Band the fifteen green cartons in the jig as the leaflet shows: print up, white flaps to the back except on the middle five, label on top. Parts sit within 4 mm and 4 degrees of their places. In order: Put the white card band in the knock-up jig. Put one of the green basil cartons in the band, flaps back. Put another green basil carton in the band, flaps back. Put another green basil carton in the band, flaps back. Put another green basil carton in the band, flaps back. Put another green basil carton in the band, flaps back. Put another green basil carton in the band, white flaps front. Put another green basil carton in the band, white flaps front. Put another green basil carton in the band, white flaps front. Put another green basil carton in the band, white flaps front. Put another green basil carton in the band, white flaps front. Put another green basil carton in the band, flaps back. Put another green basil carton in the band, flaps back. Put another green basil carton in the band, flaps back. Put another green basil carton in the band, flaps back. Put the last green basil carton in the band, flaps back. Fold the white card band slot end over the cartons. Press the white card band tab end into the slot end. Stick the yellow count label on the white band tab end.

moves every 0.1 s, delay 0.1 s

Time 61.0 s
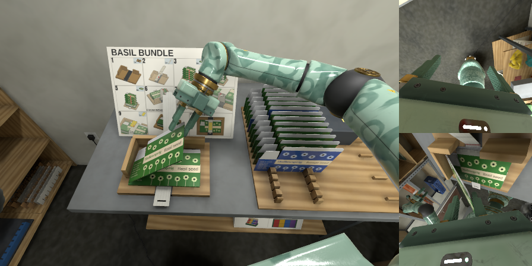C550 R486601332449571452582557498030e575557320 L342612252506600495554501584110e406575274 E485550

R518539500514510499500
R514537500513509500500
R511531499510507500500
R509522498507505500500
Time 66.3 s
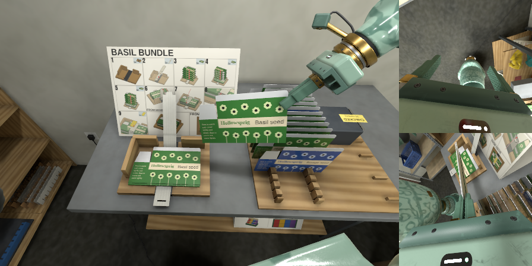C550 R540570328437576484533544584002e623543290 L342612252506600495554501584110e406575274 E485550

R451499500473515487500
R451499500473515486500
R452499500472515487500
R451499500472515487500
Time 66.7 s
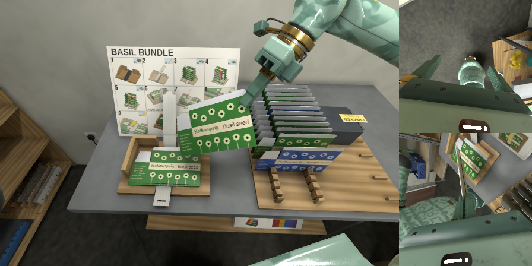C550 R519570328449578464559563550002e602544310 L342611252506600495554501584110e406575274 E485550

R449499500473514487500
R447502501474514488500
R446512503478512490500
R448522506484509493500
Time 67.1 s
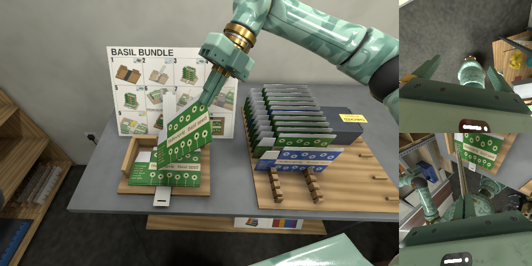C550 R499570328453570446577562514002e584546319 L342612252506600495554501584110e406575274 E485550

R458526506491505496500
R471524505
R486514503
R497504501501501501500
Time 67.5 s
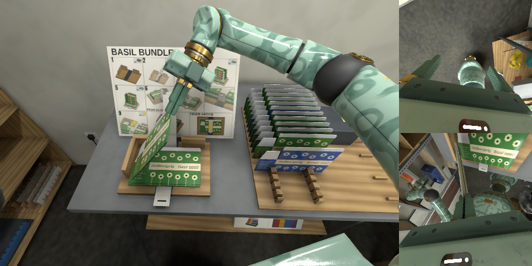C550 R481580331455564438582557498002e565551323 L342612252506600495554501584110e407575274 E485550

R501500501
hold
R500501500
R499503500
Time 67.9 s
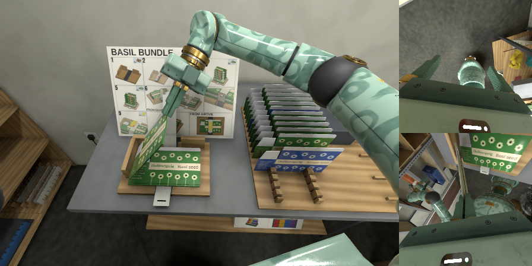C550 R479581331454564439582557498002e564551323 L342612252506600495554501584110e406575274 E485550

R497506500
R495510501
R494512501
R495510501
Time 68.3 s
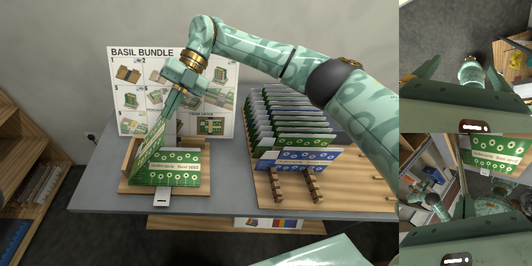C550 R478585331454564439582557498002e561553323 L342612252506600495554501584110e406575274 E485550

R497507500500501500528
hold
R500501500
hold
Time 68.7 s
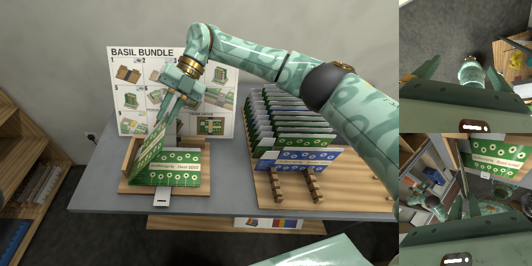C550 R476588332453564439582557497030e561554323 L342612252506600495554501584110e406575274 E485550

R502501499501500500500
R509509498503502500500
R518519499505504500500
R524528499509506500500
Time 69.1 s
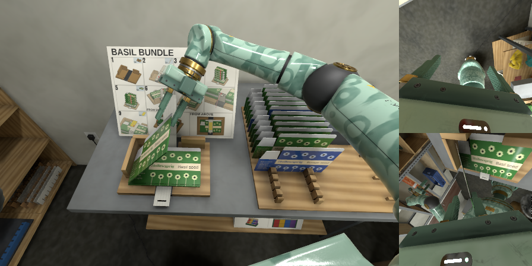C550 R478589331453565441582557497030e564555322 L342612252506600495554501584110e407575274 E485550

R526535499512508500500
R524538500514509499500
R522539500514510499500
R518539500514510500500
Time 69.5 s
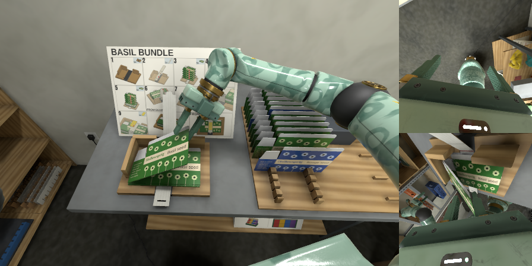C550 R489606331447575462582557498030e583564316 L342612252506600495554501584110e406575274 E485550

R514537500513509500500
R511530499510507499500
R509523499507505500500
R510512499
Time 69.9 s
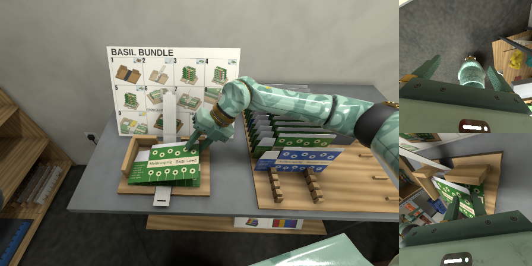C550 R495620331444580480582557498030e590568311 L342611252506600495554501584110e406575274 E485550

R511502496501501498500
R506492490503501489500
R498485483505501480500
R487486474506502475500
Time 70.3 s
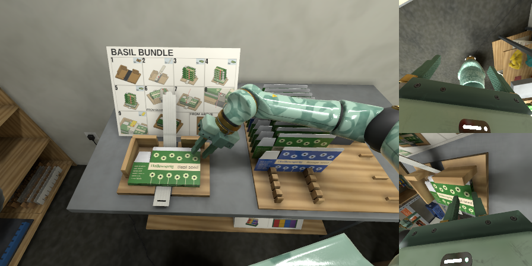C550 R498622329448584485585552498030e593567310 L342611252506600495554501584110e406575274 E485550

R478491467506502474540
R473498464506502477540
R470503464505502480536
R468508465504501484500
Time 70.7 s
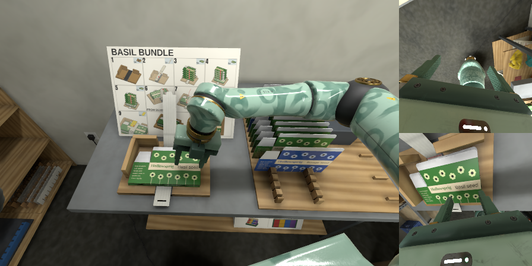C550 R491618316481598495598519499070e573559320 L342612252506600495554501584110e406575274 E485550

R468512468503500488500
R473513475502500493500
R479511483
R489507491
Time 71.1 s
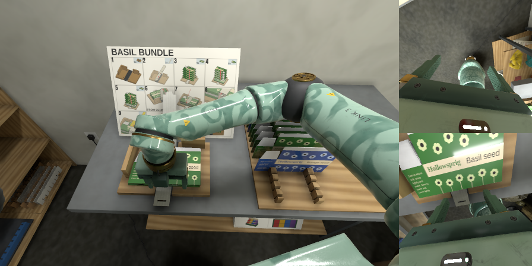C550 R476624302500600500600500498080e545560320 L342612252506600495554501584110e407575274 E485550

R497502497500500500500
hold
hold
R500510501
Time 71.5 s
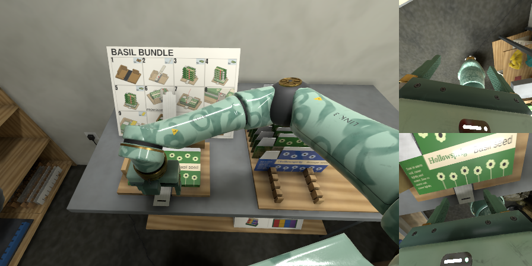C550 R474625301500600500600500498080e543560320 L342612252506600495554501584110e406575274 E485550

R499518502500501500500
R499515504
R500507506
R501503508
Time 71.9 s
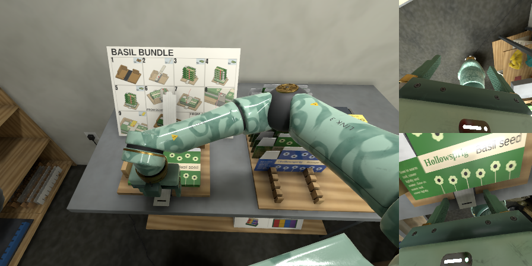C550 R474630302500600500600500497080e543563318 L342612252506600495554501584110e406575274 E485550

R501501509
R501500510
R501500508
hold
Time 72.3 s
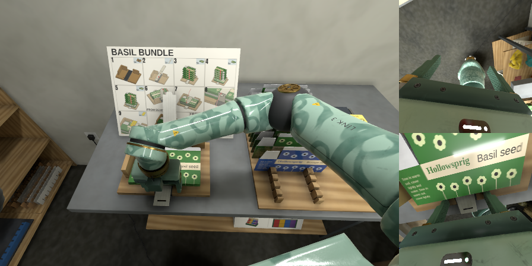C550 R474631305500600499600500497080e544563319 L342612252506600495554501584110e406575274 E485550

R500499500
R500494496
R501485494500501501500
R507472500500506501500
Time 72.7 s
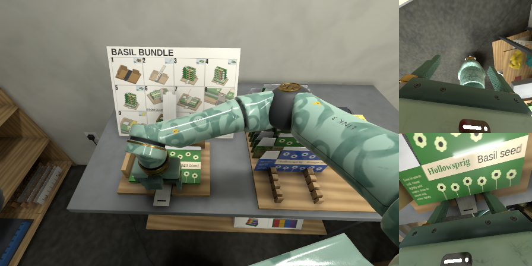C550 R474630306500600500600500497080e544563319 L342612252506600495554501584110e406575274 E485550

R515463508500512500500
R524459514500517500500
R533459517500520500500
R541465517499521499500
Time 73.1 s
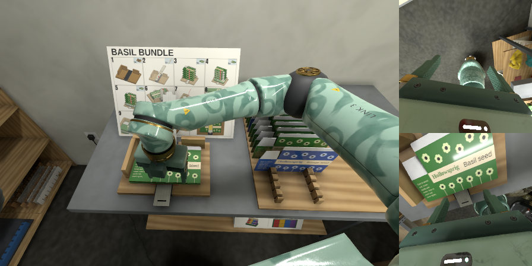C550 R480616308499600500598501481080e552555322 L342612252506600495554501584110e406575274 E485550

R547471517499522499460
R551475518500523500460
R552477518500523500460
R552478517499522499473
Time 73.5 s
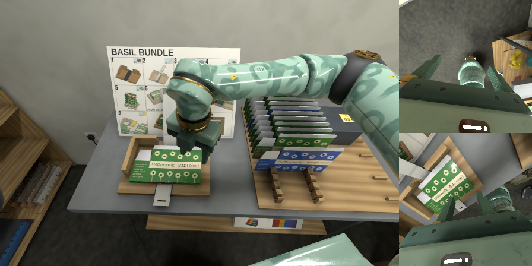C550 R500602316499600500587501450040e572548322 L342612252506600495554501584110e406575274 E485550

R552479517499522499500
R552481520500523499500
R552484524500523499500
R550489528499522499500
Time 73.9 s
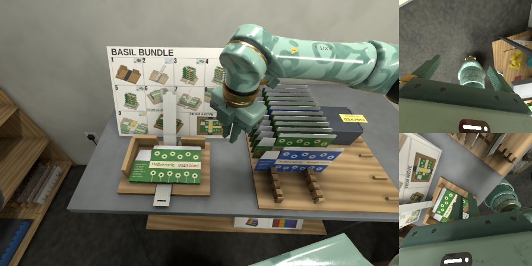C550 R522593325499600500565501424013e594544315 L342612252506600495554501584110e406575274 E485550

R549494532499522499500
R547497535500522500500
R545499537501521500500
R545501538500521499500
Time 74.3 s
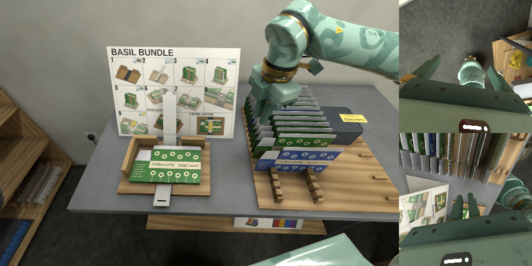C550 R543590338499600499537500407013e608541306 L342612252506600495554501584110e406575274 E485550

R545502538500521499500
R543506540500519499500
R538511541501515500500
R527515534501510500500
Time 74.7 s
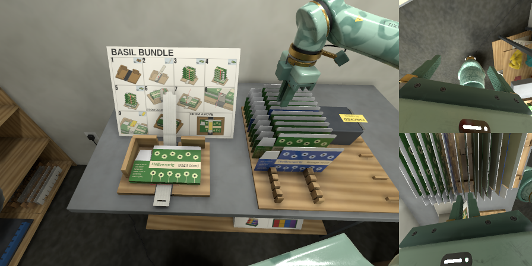C550 R564592357500600499504499400013e611542304 L342611252506600495554501584110e406575274 E485550

R517515526501505499500
R509509515501502499500
hold
hold
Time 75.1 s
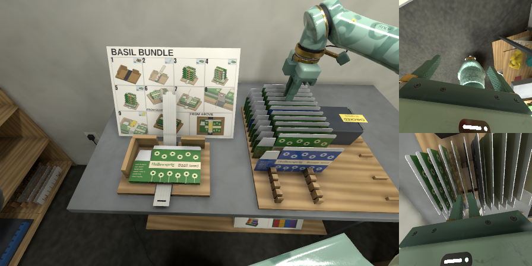C550 R570597366500600499497499400013e609543305 L342612252506600495554501584110e406575274 E485550

hold
R500515500
R500528500499499500500
R501523499
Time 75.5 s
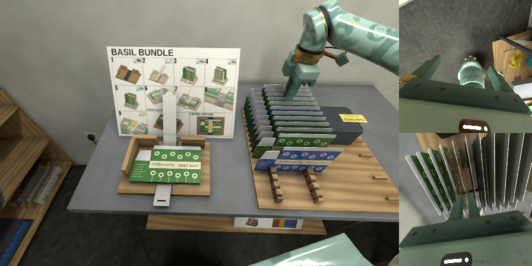C550 R570599367500600500497500400013e609544306 L342612252506600495554501584110e406575274 E485550

R500512499500500500487
R500504499
hold
hold
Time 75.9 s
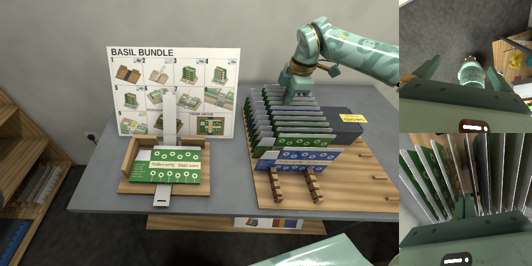C550 R570606367500600499498499400002e608547306 L342611252506600495554501584110e406575274 E485550

R500498500
R500485500
R500468499
R500452499
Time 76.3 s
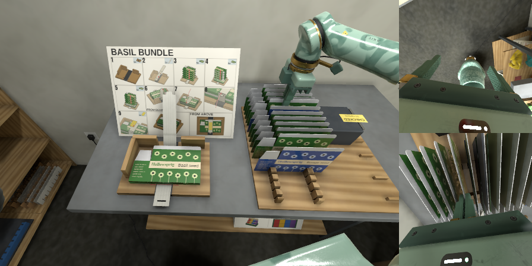C550 R570602367500600499498499400002e608546305 L342611252506600495554501584110e406575274 E485550

R500443499
R500439499
R498441497500498500500
R490453489500489500500
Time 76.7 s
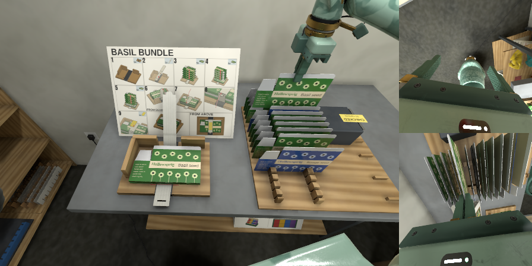C550 R570577366500600500498500400002e608536306 L342612252506600495554501584110e406575274 E485550

R482467479501479499500
R475483472501471499500
R472496468501466499500
R470501467501465499500
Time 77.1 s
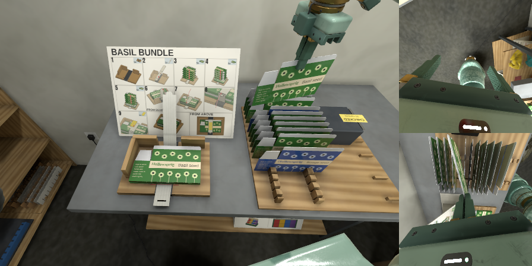C550 R562565357501600501532501405002e609529305 L342612252506600495554501584110e406575274 E485550

R470502467501465499500
R469503468502465499500
R468504470502464499500
R467505473502465497500
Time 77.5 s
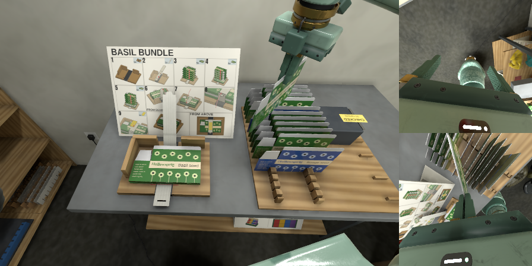C550 R548567343501600505576502435002e609529305 L342611252506600495554501584110e406575274 E485550

R465507478503466496500
R464508481504466496500
R464509483505465495500
R464509485506466495500
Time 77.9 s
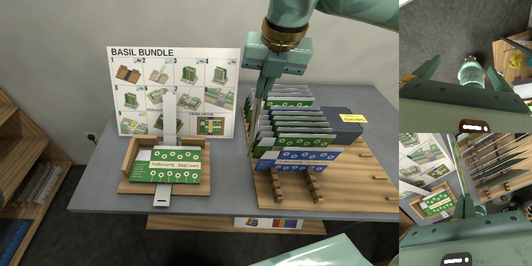C550 R533570334504599512598498482002e602527310 L342612252506600495554501584110e406575274 E485550

R463510485506466495500
R463510486506466494500
R463511486506466494500
R463512487507467493500
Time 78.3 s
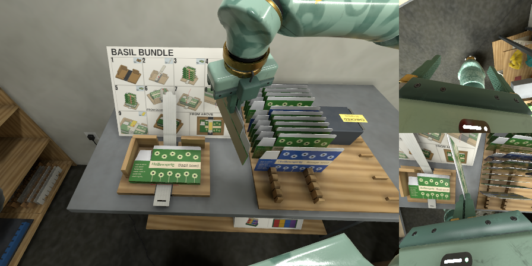C550 R517574328504597523594488533002e589525317 L342611252506600495554501584110e406575274 E485550

R464514487507468491500
R463516489509469488500
R462518491510469487500
R463519492511470487500
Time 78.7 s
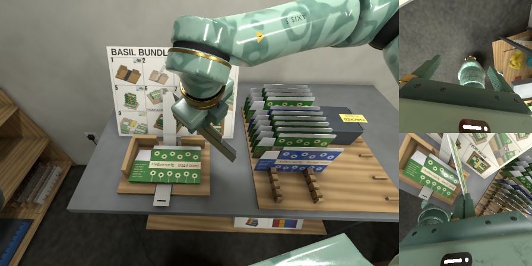C550 R501581323505593537564469570002e570522322 L342611252506600495554501584110e406575274 E485550

R463520492511470487500
R462525494513471486500
R462530497514474487500
R469530500512481490500e449501487
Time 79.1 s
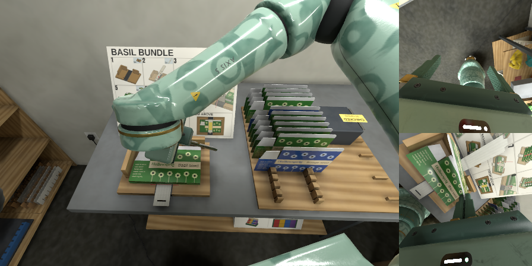C550 R482594320503582557515443581002e540520320 L342612252506600495554501584110e406575274 E485550

R479526502509488493500e462501488
R491514502505494497500
R498504501
hold
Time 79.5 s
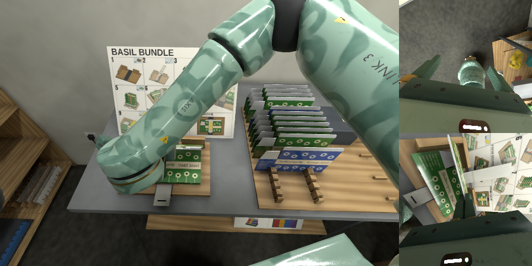C550 R477601321502577564501436577002e529520316 L342612252506600495554501584110e407575274 E485550

hold
R500503501
R499507503
R499510506
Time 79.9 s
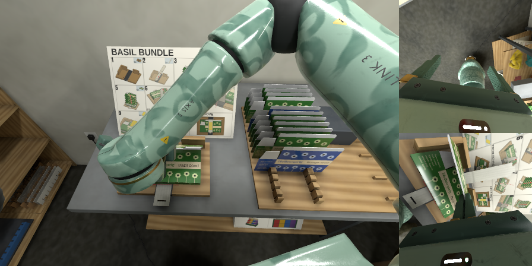C550 R477602321502577564502436577002e529521317 L342612252506600495554501584110e406575275 E485550

R498511507
R498510505500501500500
R499507503500501499528
hold
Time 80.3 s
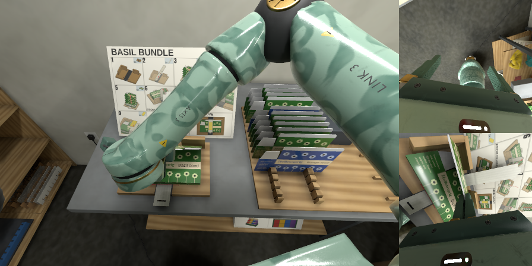C550 R476607324502577564502436577002e528525317 L342611252506600495554501584110e406575274 E485550

hold
R500500499
R500501499
R500506496
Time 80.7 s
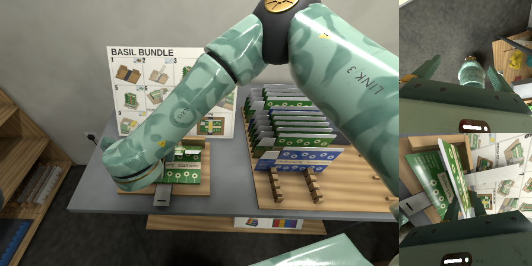C550 R475607324503577564502436577030e528525317 L342611252506600495554501584110e406575274 E485550

R500512491
R500519486
R500524484
R500524485
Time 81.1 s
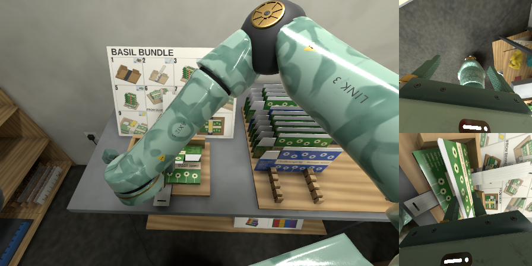C550 R476614320503577564502436577030e525529316 L342611252506600495554501584110e406575274 E485550

R500520488
R500515490
R501510491
R500505488
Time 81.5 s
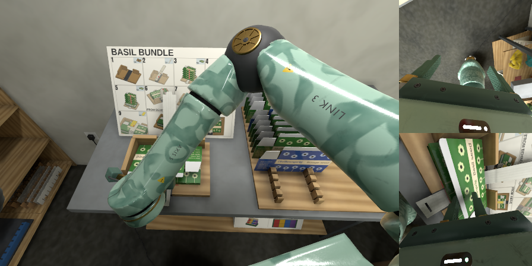C550 R475622315503577564502436577030e520536314 L342611252506600495554501584110e406575274 E485550

R501499486499501501500
R507483494493508506500
R514469505486517512500e541479519
R522463511483524515500
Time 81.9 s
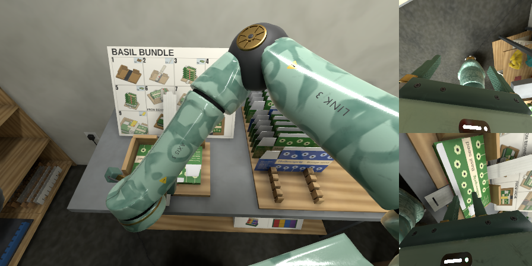C550 R478618311503581558512442580030e522535315 L342612252506600495554501584110e407575275 E485550

R528463513484529515500
R534468514486533514500
R537475513488534513483
R540478514490535512500
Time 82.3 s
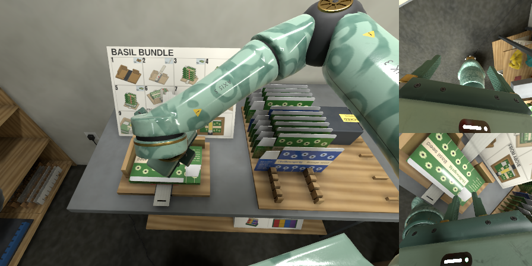C550 R490603317505593536558468575030e547529323 L342612252506600495554501584110e406575274 E485550

R541480514491536511500
R541481514491536510500
R541482515491536510500
R540484519492537509500
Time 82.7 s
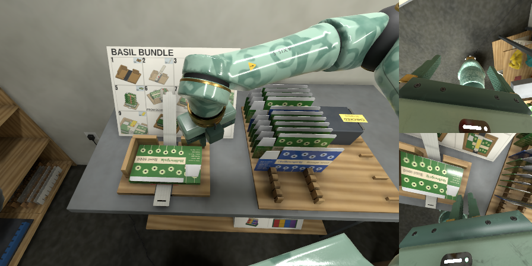C550 R507595323504598520593489536013e573531323 L342612252506600495554501584110e406575274 E485550

R540487523493537507500
R540490527494537505500
R540493530495537504500
R539495532496537503500
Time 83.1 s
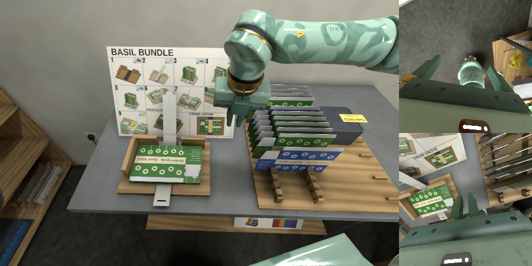C550 R524590334501600509598500481013e593534316 L342611252506600495554501584110e406575274 E485550

R539496533496537502500
R540497533496537502500
R540499533497537502500
R542503535498538501500
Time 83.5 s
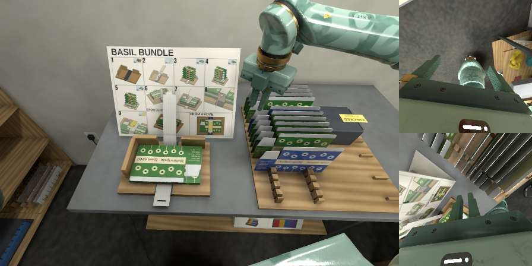C550 R542588348500600502572501431013e603536310 L342612252506600495554501584110e406575274 E485550

R543509537498537501500
R544514537499536500500
R544517536500535499500
R536515530501528499500
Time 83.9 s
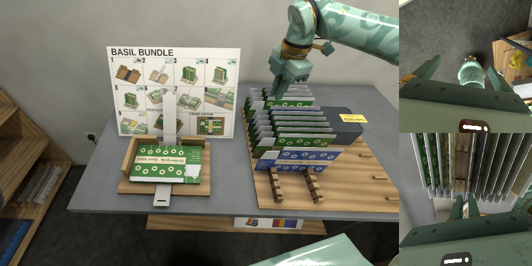C550 R563594366499600498517498401013e606540308 L342611252506600495554501584110e406575274 E485550

R526512522501520499500
R514507512501511499500
R504501504
R500499500501500500500
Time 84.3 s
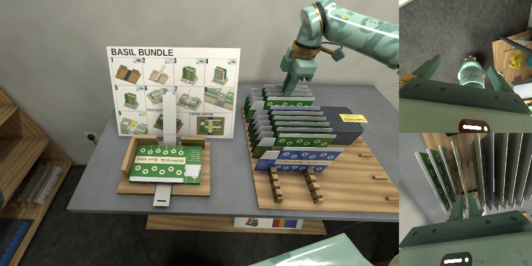C550 R571597372500600499498499400013e605541309 L342611252506600495554501584110e406575274 E485550

hold
R500502500
R500514501
R500524500
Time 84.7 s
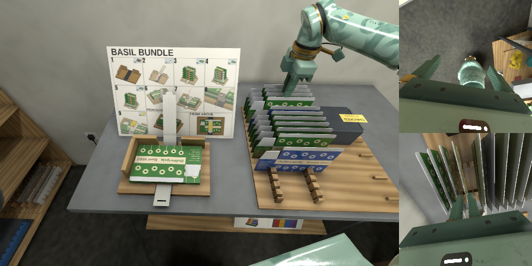C550 R571598372500600499498499400013e605541309 L342611252506600495554501584110e406575274 E485550

R500521500
R500512500501500500487
hold
R500500499500500500500
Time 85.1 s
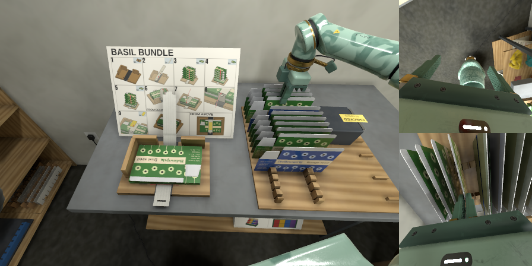C550 R570606372500600500498500400002e604545309 L342611252506600495554501584110e406575274 E485550

hold
R500497500
R500484500
R500468499
